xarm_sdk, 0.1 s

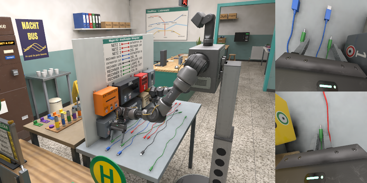R 565 -340 855, 0 -43 -90, -100 0 0, 16. L 566 389 860, -1 43 -90, 100 0 -1, 76. Base. Camera -155 1329 1622, 47 -83 -32, -87 -48 -3
right.set_servo_cartesian([564.9, -340.4, 855.1, -179.9, -25.7, -90.0])
right.set_gripper_position(126)
left.set_servo_cartesian([565.7, 389.3, 860.3, -179.4, -25.7, 89.5])
left.set_gripper_position(587)
base.move(0.0, 0.0, 0.0)

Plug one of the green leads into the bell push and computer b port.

right.set_servo_cartesian([565.0, -340.4, 853.0, -179.9, -25.7, -89.9])
right.set_gripper_position(2)
left.set_servo_cartesian([565.9, 389.3, 860.2, -179.3, -25.7, 89.5])
left.set_gripper_position(278)
